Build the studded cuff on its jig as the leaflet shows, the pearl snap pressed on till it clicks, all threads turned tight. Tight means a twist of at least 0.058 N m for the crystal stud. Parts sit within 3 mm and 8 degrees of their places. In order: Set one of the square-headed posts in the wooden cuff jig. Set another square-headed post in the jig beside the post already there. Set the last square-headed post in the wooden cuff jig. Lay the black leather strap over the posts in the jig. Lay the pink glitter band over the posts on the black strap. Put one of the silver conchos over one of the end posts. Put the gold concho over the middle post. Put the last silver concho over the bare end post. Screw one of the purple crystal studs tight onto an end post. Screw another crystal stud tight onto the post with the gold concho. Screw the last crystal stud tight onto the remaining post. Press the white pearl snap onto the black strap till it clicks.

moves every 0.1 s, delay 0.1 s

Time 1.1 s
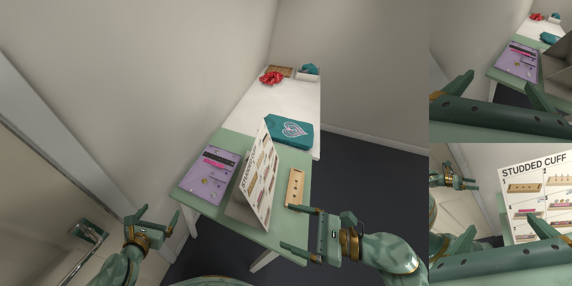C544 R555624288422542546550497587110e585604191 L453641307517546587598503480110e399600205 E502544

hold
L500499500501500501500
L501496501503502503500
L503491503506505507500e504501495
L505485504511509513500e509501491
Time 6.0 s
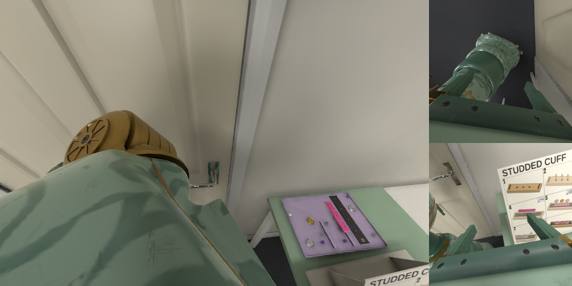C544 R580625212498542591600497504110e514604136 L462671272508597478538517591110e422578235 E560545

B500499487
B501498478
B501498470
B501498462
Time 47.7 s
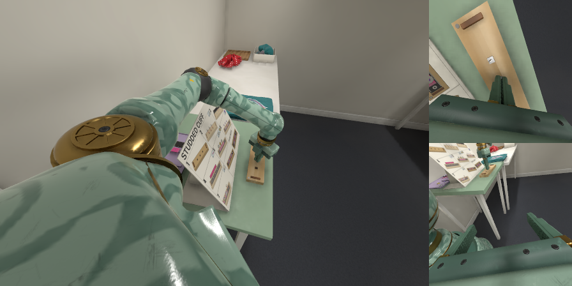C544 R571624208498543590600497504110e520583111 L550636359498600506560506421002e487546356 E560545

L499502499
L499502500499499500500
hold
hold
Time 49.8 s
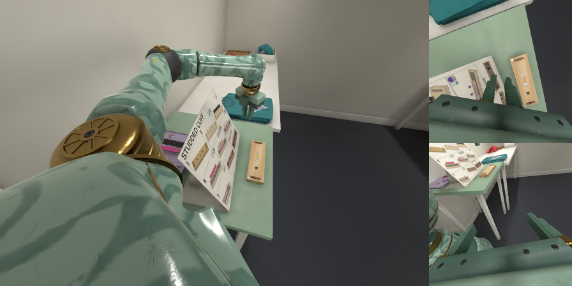C544 R571624208498543590600496504110e520584111 L537597393508599513568504427019e466534358 E560545

L466475547504494498500
L463479546503494498500
L459483545502494498503
L455488544501494499500e498496499
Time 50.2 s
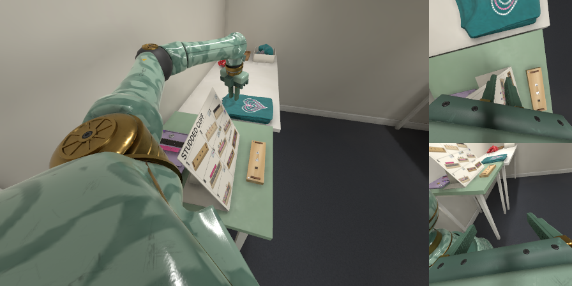C544 R571624208498543590600496504110e520583111 L523586414510598518574505433019e461533358 E560545

L451494538501494499500
L448500532500493500500
L445511522498493501500
L444522509496494501500
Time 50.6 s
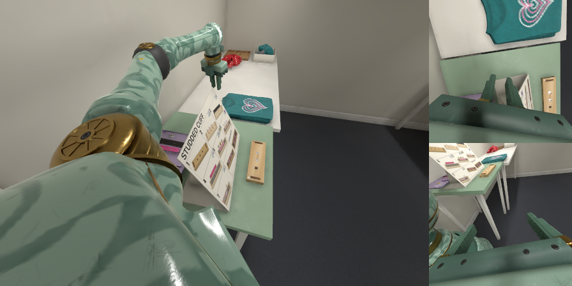C544 R571624208498543590600496504110e520583111 L502583431510598519580503441022e460533358 E560545

L448530494495494502500
L456537480495495503500
L466541468494495503500
L475542460494496502500
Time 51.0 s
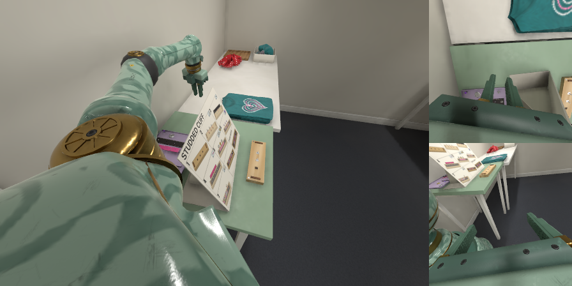C544 R571624208498543590600496504110e520583111 L480596430506599512585501448022e449537356 E560545

L483543457494496502500
L488545455494496502500
L493546457494495502500
L497545463495494501500
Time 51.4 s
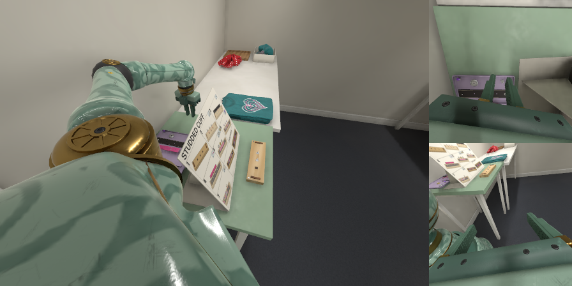C544 R571624208498543590600496504110e520583111 L471615412502600505588501453022e434540350 E560545

L500542473497495500500
L500534485498496500500
L500521493499497500500
L500509497
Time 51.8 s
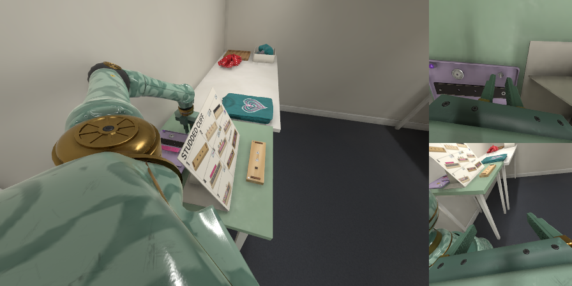C544 R571624208498543590600496504110e520583111 L470632401500600500592500460022e433541350 E560545

hold
hold
hold
hold
hold
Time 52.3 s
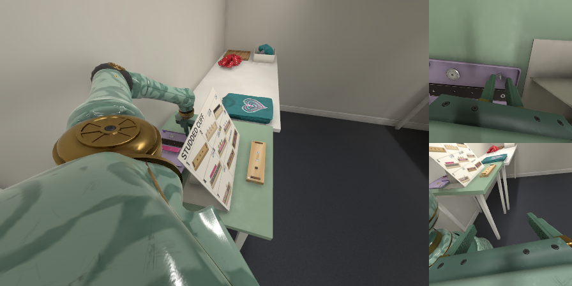C544 R571624208498543590600496504110e520583111 L470635400500600500592500461022e434541350 E560545

L501500500
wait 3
L500501500
L499503500
L499504500
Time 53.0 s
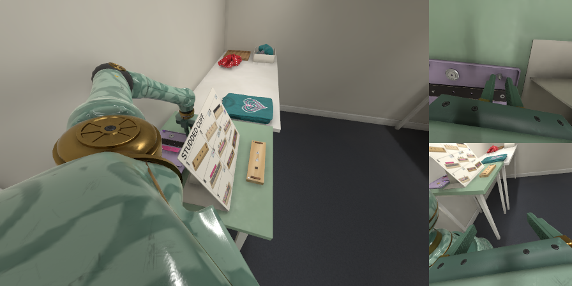C544 R571624208498543590600496504110e520583111 L470635400500600500592500461022e434541350 E560545

L498505500
L498505500
L499505500
L500504500
